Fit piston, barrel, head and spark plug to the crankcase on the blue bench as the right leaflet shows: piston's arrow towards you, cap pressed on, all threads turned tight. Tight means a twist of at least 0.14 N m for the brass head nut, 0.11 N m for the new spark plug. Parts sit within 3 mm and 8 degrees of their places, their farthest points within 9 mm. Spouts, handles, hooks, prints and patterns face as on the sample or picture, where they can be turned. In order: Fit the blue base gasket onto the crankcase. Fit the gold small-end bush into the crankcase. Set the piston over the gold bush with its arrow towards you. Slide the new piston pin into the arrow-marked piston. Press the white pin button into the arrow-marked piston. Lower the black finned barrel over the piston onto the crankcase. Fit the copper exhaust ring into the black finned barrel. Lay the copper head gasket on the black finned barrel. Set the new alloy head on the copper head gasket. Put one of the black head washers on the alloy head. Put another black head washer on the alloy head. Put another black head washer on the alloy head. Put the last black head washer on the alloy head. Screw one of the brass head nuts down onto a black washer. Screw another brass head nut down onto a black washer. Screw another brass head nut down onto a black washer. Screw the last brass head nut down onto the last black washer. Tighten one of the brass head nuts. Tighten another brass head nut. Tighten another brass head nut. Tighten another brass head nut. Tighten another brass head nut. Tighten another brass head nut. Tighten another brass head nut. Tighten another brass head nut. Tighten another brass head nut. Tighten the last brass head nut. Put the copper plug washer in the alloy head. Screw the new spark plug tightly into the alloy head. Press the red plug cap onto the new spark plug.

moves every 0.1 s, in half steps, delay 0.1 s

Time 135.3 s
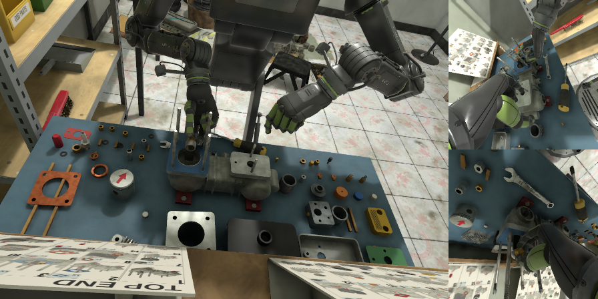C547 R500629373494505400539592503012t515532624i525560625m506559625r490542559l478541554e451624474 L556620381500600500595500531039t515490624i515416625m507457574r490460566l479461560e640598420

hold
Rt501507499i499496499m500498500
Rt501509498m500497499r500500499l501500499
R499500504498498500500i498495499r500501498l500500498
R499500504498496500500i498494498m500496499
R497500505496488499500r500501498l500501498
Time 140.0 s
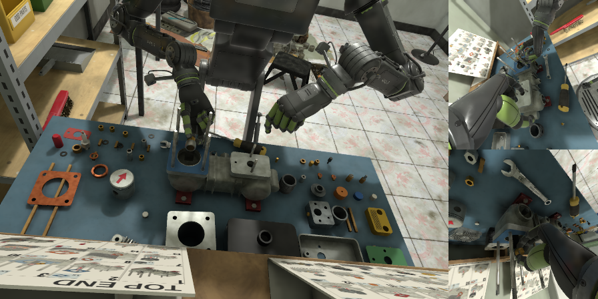C547 R500629372505501400552586503011t515533624i524559625m506558625r490543556l478542551e441618475 L556620381500600500595500531039t515490624i515416625m507457574r490460566l479461560e640598420

R500500498499500506500t502513496i498493497m499495497
R500500498500500512500
R502498498501500516500m500496498e517510493
R502498498500500518500
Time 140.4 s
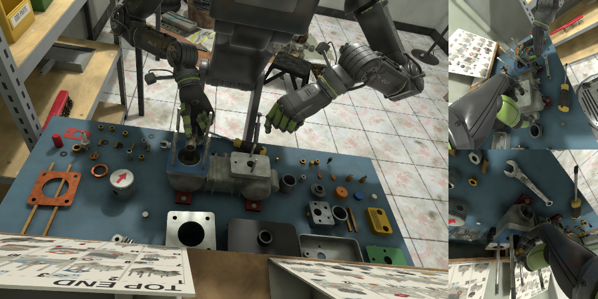C547 R500629372505501400546589503010t515533624i524559625m505557624r490543556l478542551e442619475 L556620381500600500595500531039t515490624i515416625m507457574r490460566l479461560e640598420

R502498498500500518500
R502498498502500518500
R501498496501502516500
R501498496500500510500
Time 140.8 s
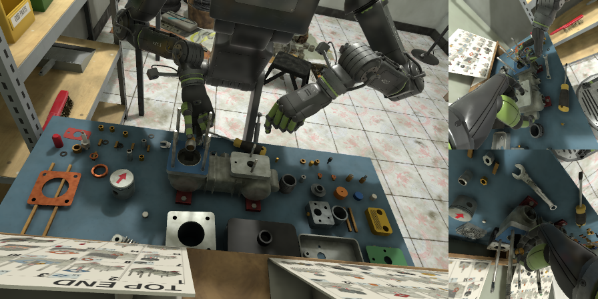C547 R500629372505502400534594503010t517533624i524560625m505557624r490543556l478542551e445621472 L556620381500600500595500531039t515490624i515416625m507457574r490460566l479461560e640597421

Rt499512496i499491497m500497499
R500500498
hold
hold
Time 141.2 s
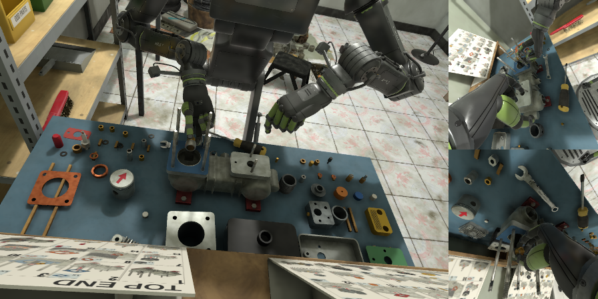C547 R500629372505502400531595503009t517534624i525560625m505557624r490543556l478542551e445621472 L556620381500600500595500531039t515490624i515416625m507457574r490460566l479461560e640597421

R500500498499500494500
R500500498499500486500t498512496m501498499
R498500498500500482500
R498500498500500482500
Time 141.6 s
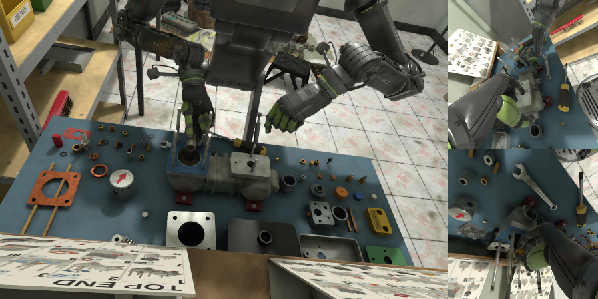C547 R500629372505501400538593503010t516534624i525559625m506557624r490543556l478542551e444620473 L556620381500600500595500531039t515490624i515416625m507457574r490460566l479461560e640597421

R500500498498500482500
R498500498498500482500
R498500498499500484500
R498500498499502486500
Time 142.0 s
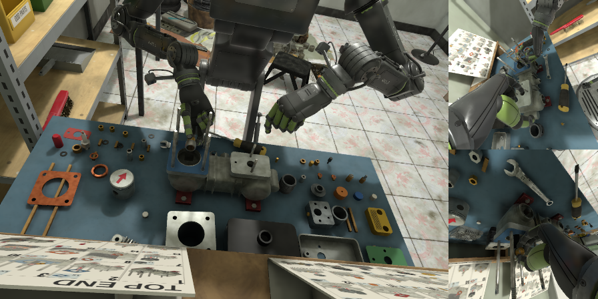C547 R500629371505500400551586503010t514534624i525559625m506558625r490543556l478542551e441618475 L556620381500600500595500531039t515490624i515416625m507457574r490460566l479461560e640597421

R498500498499502486500t502512497i498493498m499495499
R500500498500500488500
hold
hold
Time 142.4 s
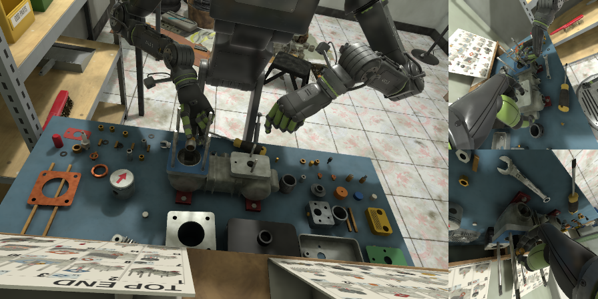C547 R500629371505500400557582502010t513534624i524558625m505558625r490543556l478542551e440617476 L556620381500600500595500531039t515490624i515416625m507457574r490460566l479461560e640597421

R500500498
Rt505512496m500495497
Rt504509497i499495498m500496498
R500500498501500506500t501503499i499498499m500499499
R500500500501500514500t500499500i500501500m500501500
R500498500500500518500t500497500i500503500m500503500e515512493
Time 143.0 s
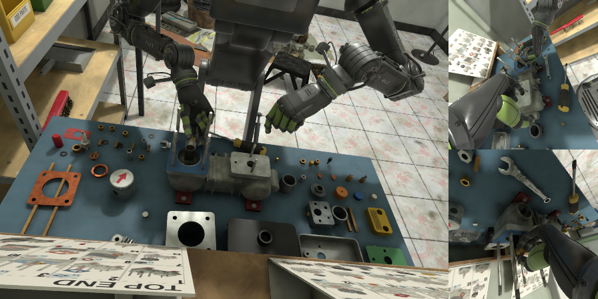C547 R499629371505500400555584503011t513533624i524559625m505558625r490543556l478542551e440617476 L556620381500600500595500531039t515490624i515416625m507457574r490460566l479461560e640597421

R502498502502500518500t500495500i500505500m500505500
R502498502500500512500t501494500i500507500m500509500r500498504l500498504
R501498504500500508500t502497500m501508500r500499504l500499503
R500500508m501508501r500498507l501498505
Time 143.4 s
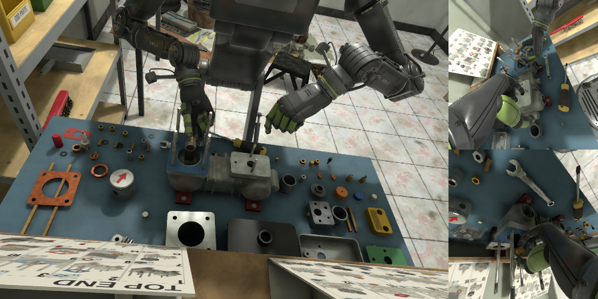C547 R500628372505500400544590503024t513527624i524566625m505565624r490541559l478540553e442619474 L556620381500600500595500531039t515490624i515416625m507457574r490460566l479461560e640598420

R500502512501500504500i499502500l501500503
R501502516501500506500i499500500m501504501r500500503l500500503
R500502518r500500502l500500502
R500500512498500502500r500500502
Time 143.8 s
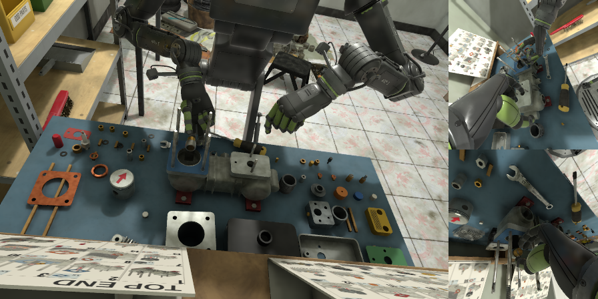C547 R500629374505501400542591503026t514527624i523567625m506569625r490541564l478540557e443619476 L556620381500600500595500531039t515490624i515416625m507457574r490460566l479461560e640598420

Rl500500501
Rm501500500r500500501l500500501
Rm500499500
Rt501503500i500496500m500495500l501499501
R498498500500502500500m499495500
R498498502500504500500t500503501i500496501m499495500
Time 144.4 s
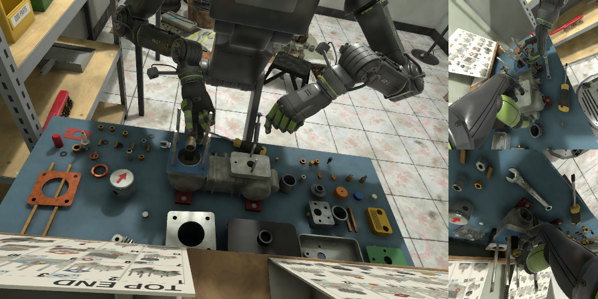C547 R500629375505501400541591503022t515528624i523564625m507567625r490540566l479539559e443619477 L556620381500600500595500531039t515490624i515416625m507457574r490460566l479461560e640598420

R500498502502504500500t500503501i500496501m500495500
R502498502502504500500t500503500i500495500m500495500
R500498500500504500500t500505500i500493500m500495500
R500498500500504500500t500505500i500493500m500495500
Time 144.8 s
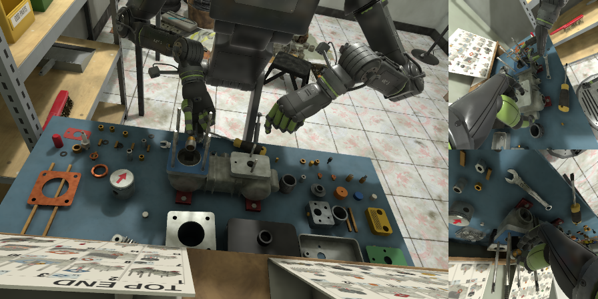C547 R500629375501502400541591502013t515532625i523559626m506560625r490540566l479539559e445620477 L556620381500600500595500531039t515490624i515416625m507457574r490460566l479461560e640598420

Rt500505500i500493500m500495500
R500498502500502500500t500505500i500495499m500494500
Rt500505500m500500499
R498496500t500505500
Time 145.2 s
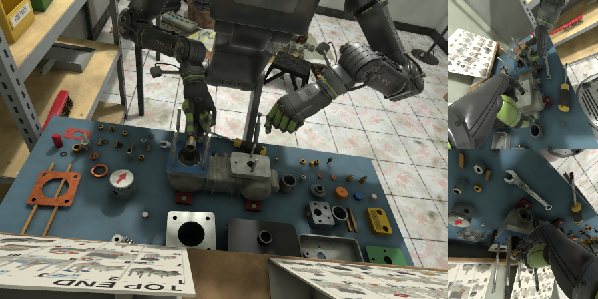C547 R500629375500502400541591502002t515538625i524552626m506557627r490540566l479539559e446621477 L556620381500600500595500531039t515490624i515416625m507457574r490460566l479461560e640598420

Rt500503499i500498500m500495498
Rt501506497i499495499m500492498r500500498l500500499
Rt501507497m499495498r500500497l500500498
hold
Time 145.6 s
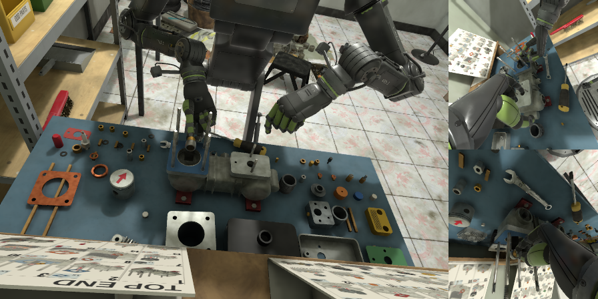C547 R500629375500502400541591502000t515542624i524550626m507556626r490540565l479539559e446621477 L556620381500600500595500531039t515490624i515416625m507457574r490460566l479461560e640598420

Rt501506498i499496498m499497498
Rm500497498
Rm500496498
hold
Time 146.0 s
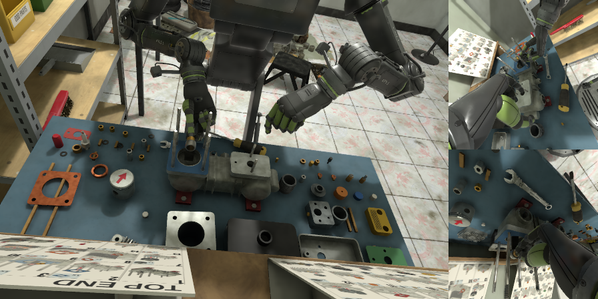C547 R500629375500502400541591502000t515543623i524549625m506555624r490540563l479539557e446621477 L556620381500600500595500531039t515490624i515416625m507457574r490460566l479461560e640598420

hold
Rm499496498
hold
hold
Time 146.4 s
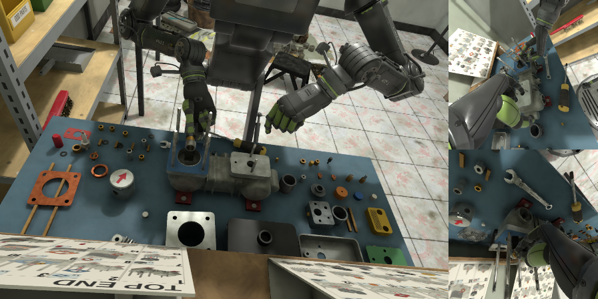C547 R499629375499502400541591501000t514543623i524549625m505552624r490540563l479539557e446621477 L556620381500600500595500531039t515490624i515416625m507457574r490460566l479461560e640598420

hold
R500498500494502501500
R500498498490504502500
R499498496
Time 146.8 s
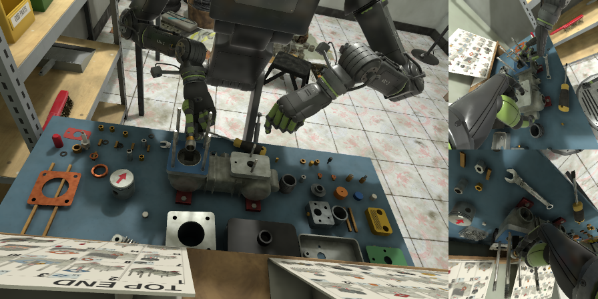C547 R499628375498498400541591498000t514543623i524549625m505552623r490540563l479539557e447621479 L556620381500600500595500531039t515490624i515416625m507457574r490460566l479461560e640598420

R498496492496502499500i499498499
R500496488
R499498486500500500500m500498499
R499498484
